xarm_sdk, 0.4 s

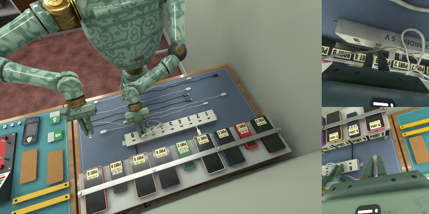R 430 -354 174, 63 -13 -77, -19 -98 0, 11. L 501 -155 57, 80 -15 -58, 19 98 0, 15. Base. Camera 781 -194 832, -42 21 -88, 47 88 -1
right.set_servo_cartesian([429.9, -354.0, 174.1, 179.7, -40.1, -10.9])
right.set_gripper_position(84)
left.set_servo_cartesian([500.7, -155.2, 57.1, -179.8, 54.6, 169.4])
left.set_gripper_position(115)
base.move(0.0, 0.0, 0.0)

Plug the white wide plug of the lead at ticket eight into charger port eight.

right.set_servo_cartesian([429.2, -354.1, 174.6, 179.7, -40.1, -10.9])
right.set_gripper_position(0)
left.set_servo_cartesian([500.0, -155.5, 59.6, -180.1, 54.6, 169.3])
left.set_gripper_position(223)
